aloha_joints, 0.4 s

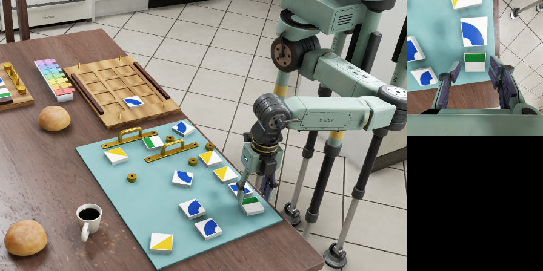R joints -95 92 82 112 85 96 86, 580 288 56, 0 0 -100, -97 23 0, 60. Torso joints 573. Base. Camera 1369 1023 986, -51 -63 -59, -82 57 11
[-1.663, 1.604, 1.437, 1.957, 1.485, 1.681, 1.497, 0.50, 0.573, 0.000, 0.000, 0.000]

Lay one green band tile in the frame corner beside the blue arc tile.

[-1.665, 1.602, 1.443, 1.959, 1.494, 1.675, 1.499, 0.50, 0.573, 0.000, 0.000, 0.000]
